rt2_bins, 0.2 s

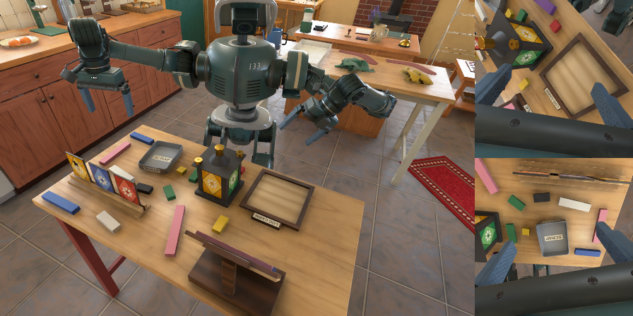R 440 -320 1121, 0 0 -100, 0 -100 0, 110. L 328 229 1038, 1 -57 -82, -22 80 -56, 110. Base. Camera 1040 135 1510, -76 -10 -64, -16 99 3

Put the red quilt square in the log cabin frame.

0 128 128 128 128 128 128 0 129 98 128 124 129 111 0 128 128 128
